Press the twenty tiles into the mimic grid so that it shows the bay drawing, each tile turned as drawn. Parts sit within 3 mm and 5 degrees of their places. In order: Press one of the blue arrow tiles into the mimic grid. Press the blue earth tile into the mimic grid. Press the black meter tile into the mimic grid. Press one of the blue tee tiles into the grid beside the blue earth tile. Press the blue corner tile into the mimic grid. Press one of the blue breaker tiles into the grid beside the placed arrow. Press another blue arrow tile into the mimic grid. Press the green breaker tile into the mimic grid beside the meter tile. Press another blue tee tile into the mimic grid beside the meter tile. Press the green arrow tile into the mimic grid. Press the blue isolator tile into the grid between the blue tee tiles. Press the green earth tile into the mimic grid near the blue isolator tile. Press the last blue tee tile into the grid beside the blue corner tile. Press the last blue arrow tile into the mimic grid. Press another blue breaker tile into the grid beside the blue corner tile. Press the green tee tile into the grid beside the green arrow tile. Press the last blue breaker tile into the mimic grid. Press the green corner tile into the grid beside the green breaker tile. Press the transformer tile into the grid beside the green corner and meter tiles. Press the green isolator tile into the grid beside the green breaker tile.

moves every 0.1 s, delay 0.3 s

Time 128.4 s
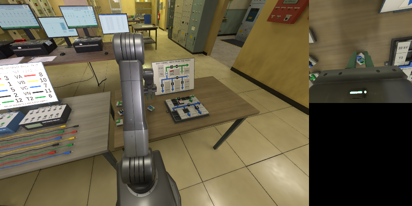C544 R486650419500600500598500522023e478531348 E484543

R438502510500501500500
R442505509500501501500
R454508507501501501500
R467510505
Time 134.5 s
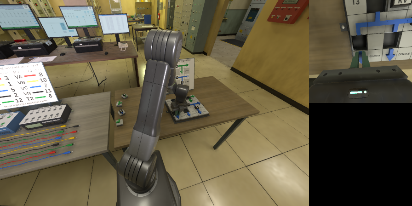C544 R544660383499600500596501526009e508527339 E484543

hold
hold
hold
hold
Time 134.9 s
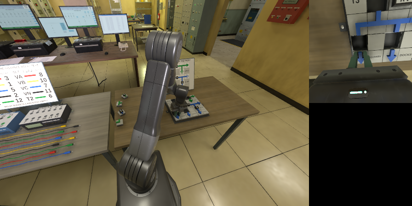C544 R544661383499600500597501526018e508528340 E484543

hold
R499494499
R499486499
R496477500
R490474500500499500520
R476478502500497500500
R463485503500496500500
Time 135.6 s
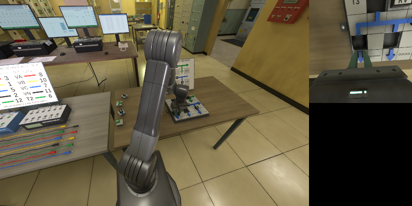C544 R544659382499600500597501526017e508527338 E484543

R449493504500495500500
R441497505500493500500
R437499506500493500500
R436500506501493500500
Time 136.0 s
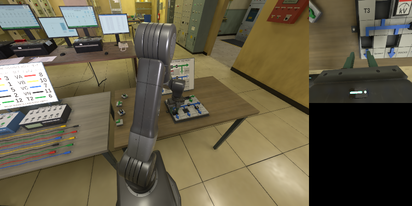C544 R537651383499600500596501529037e500522332 E484543

R436500506501493501500
R436499506500493501500
R436499506500493501500
R436500506500493501500
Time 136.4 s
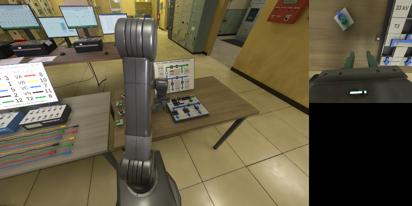C544 R512650386500600499593500537037e488520330 E484543

R436500506500493501500
R436500507500493500500
R436499507501493500500
R436499507501493501500
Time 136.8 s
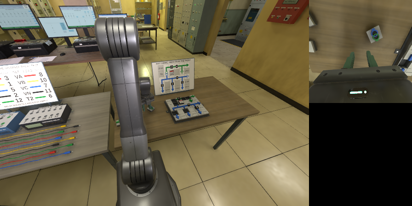C544 R482649388500600500588500548037e477520329 E484543

R438502506500493501500
R442505505500493501500
R453509504500494501500
R466510503500496501500
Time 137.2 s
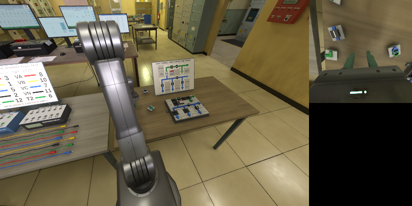C544 R455649391501600500582499557037e465522329 E484543

R481509502
R492506501
R498503500
hold
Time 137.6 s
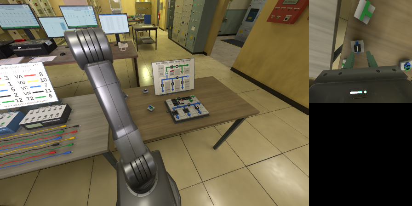C544 R435653392501600500577500563037e454526332 E484543

hold
hold
hold
hold
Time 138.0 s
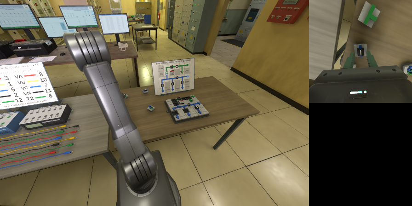C544 R432655393500600500577500564037e452528333 E484543

R502500500
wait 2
R501499499
hold
R501500499
